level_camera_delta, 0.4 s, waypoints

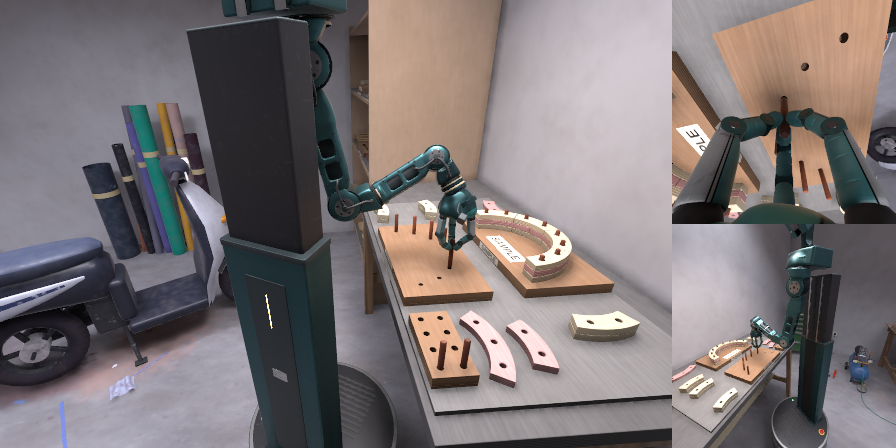R 301 454 788, 0 100 0, -75 0 66, 6, tips 0 -11 151, 10 6 151, -10 6 151. Base. Camera 573, -2 43 90, 100 5 0

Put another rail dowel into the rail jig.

R500509500500500500501t500517490i478487484m522487484 B500500500
